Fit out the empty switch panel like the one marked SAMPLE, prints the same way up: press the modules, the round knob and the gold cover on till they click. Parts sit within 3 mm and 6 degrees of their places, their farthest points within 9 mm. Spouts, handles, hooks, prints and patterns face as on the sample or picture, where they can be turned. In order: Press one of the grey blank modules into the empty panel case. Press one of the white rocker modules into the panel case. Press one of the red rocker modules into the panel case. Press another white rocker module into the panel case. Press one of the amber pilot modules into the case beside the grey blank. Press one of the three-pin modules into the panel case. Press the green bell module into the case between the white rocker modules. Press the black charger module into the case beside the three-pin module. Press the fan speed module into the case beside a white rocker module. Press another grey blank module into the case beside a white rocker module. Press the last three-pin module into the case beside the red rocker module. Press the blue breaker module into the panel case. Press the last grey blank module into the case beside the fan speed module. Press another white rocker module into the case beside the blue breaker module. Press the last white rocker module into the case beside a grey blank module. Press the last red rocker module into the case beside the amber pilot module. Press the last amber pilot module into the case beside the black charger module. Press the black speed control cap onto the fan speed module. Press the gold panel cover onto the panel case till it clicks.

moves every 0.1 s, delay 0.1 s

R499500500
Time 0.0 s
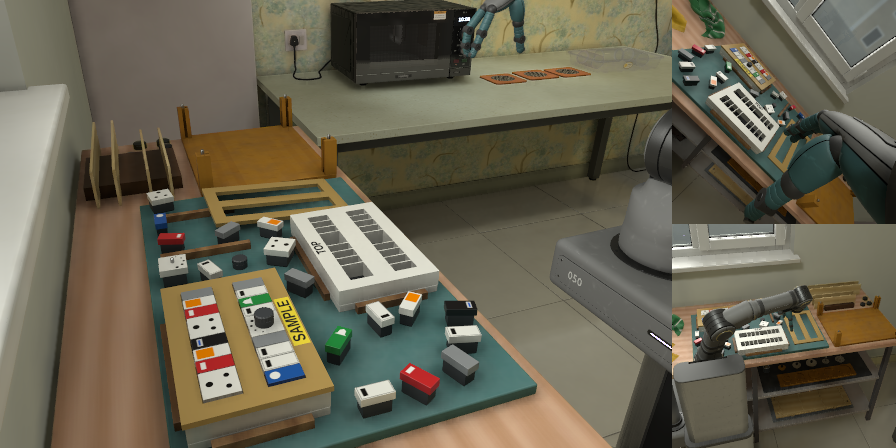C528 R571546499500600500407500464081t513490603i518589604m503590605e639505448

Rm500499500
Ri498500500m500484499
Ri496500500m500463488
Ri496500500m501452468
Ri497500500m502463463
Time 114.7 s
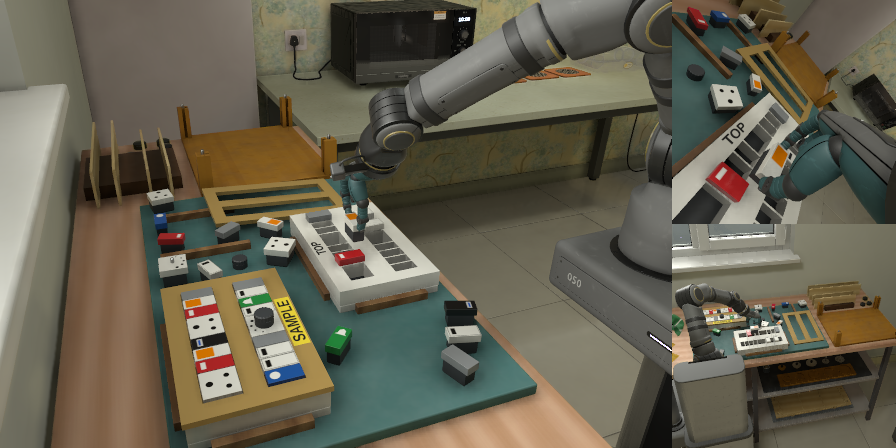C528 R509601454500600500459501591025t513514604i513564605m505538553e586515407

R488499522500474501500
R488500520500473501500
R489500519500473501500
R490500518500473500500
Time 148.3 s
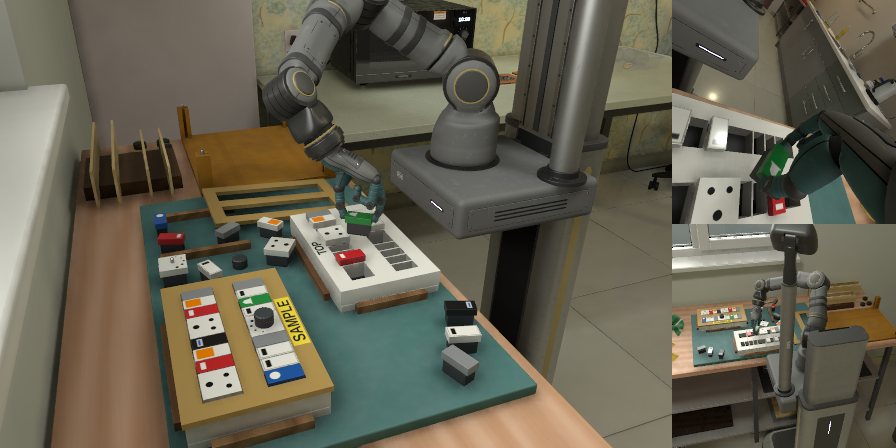C528 R513601457500600499598500480025t513514605i513564605m505538553e513529529

R505500531500475499500
R504500531500475500500
R505501530500475500500
R504501529501475500500
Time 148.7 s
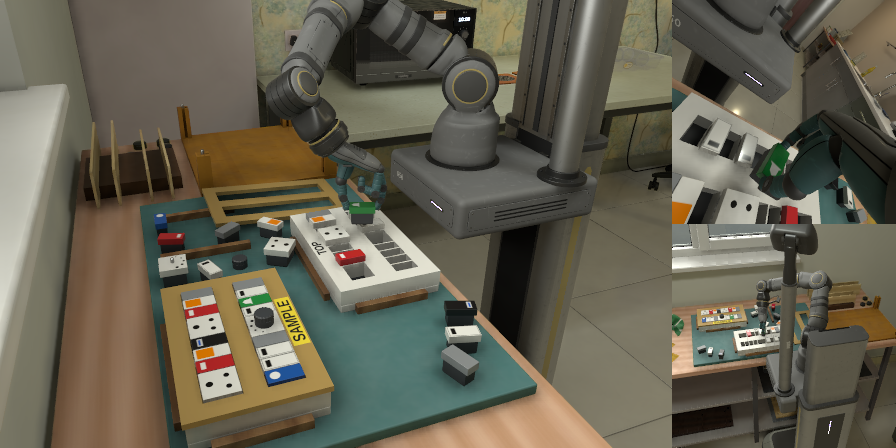C528 R514601467501600499600500507025t513514605i513564605m505538553e513528531

R504503527501476500500
R504505524500479500500
R503505518500484500500
R502505511500490500500
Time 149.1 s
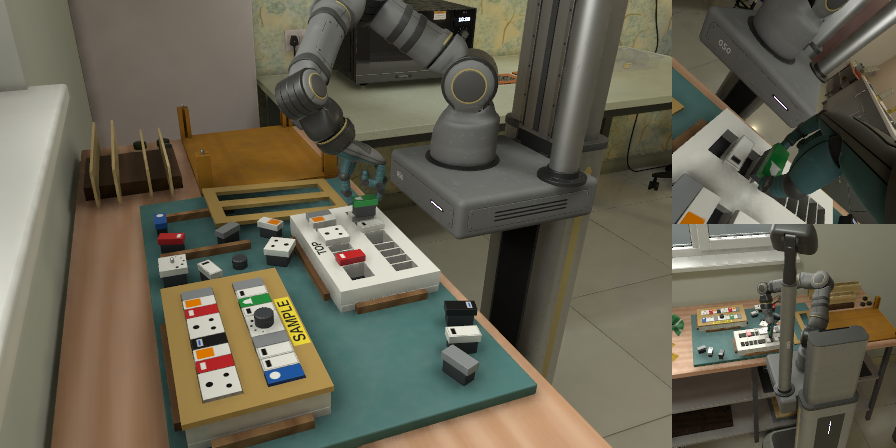C528 R516603475501600499594500533025t513514605i513564605m505538553e514528533

R500504505
R500502502
hold
hold
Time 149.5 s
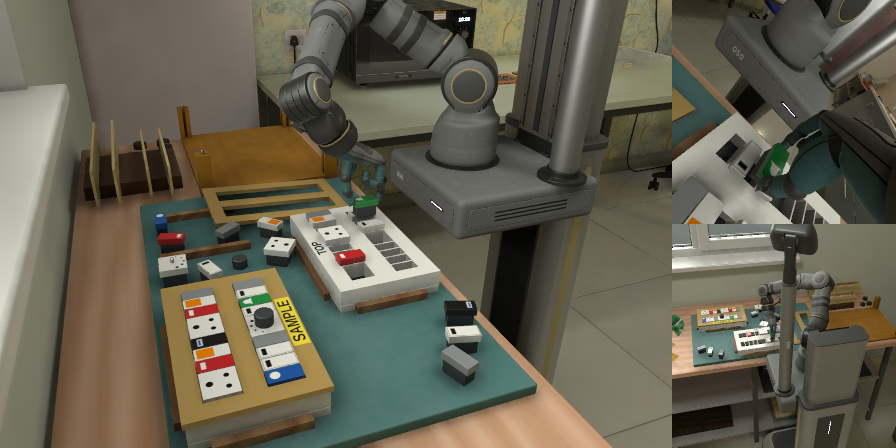C528 R516604476501600500594500535025t513514605i513564605m505538553e514528533

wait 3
R500500500
hold
hold
R501502499501500500500
R502503499
R502506499
R502508500
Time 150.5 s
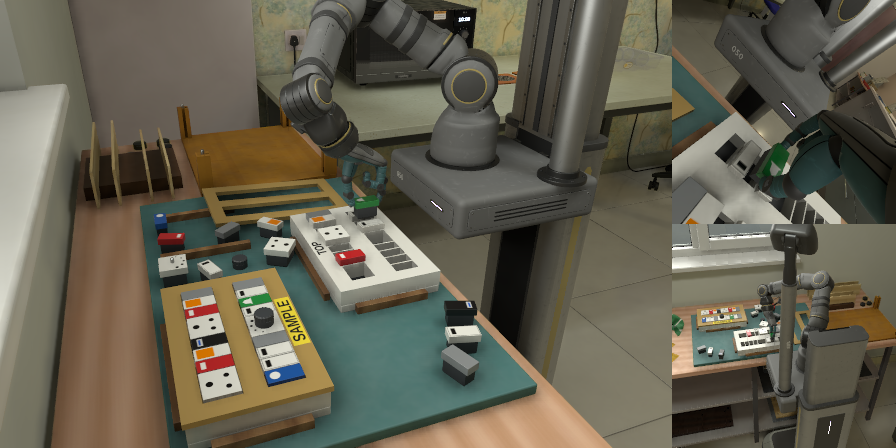C528 R516604476501600500594499535025t513514605i513564605m505538553e513528532

R501511501
R500511501
R499510501
R499508500
